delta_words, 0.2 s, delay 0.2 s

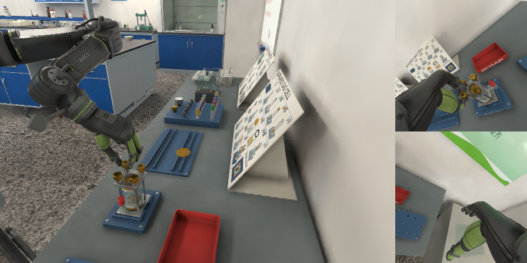R -298 43 42, 0 100 0, 90 0 -44, 96, tips 15 -12 123, 21 106 124, 4 106 125, -13 107 122, -28 104 102. L -173 330 449, 8 99 9, -100 8 0, 10, tips 14 -35 124, 24 -61 125, 7 -60 125, -10 -43 56, -22 -42 51. Base. Camera 467, 1 48 88, 100 -1 0

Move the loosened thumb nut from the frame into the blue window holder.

R down 1 near 2 tipaway 0 L right 1 down 1 near 1 tipaway 1 ccw 52 close 10t503484494i498508498m500507497r500500500l500500500 B500500500
